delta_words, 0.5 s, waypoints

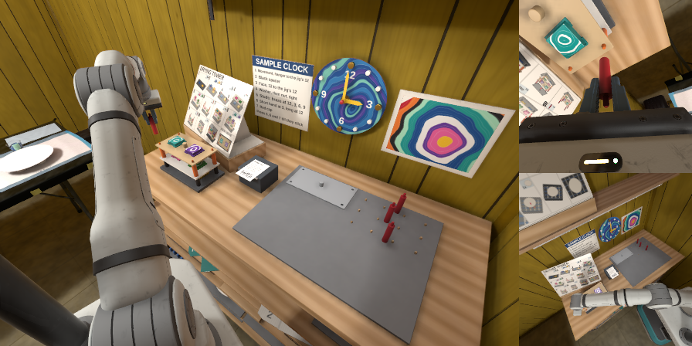R -434 423 871, -12 94 32, -93 1 -36, 16. Camera 660, -2 63 78, 100 4 0

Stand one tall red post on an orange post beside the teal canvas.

R down 5 tipaway 0 close 16
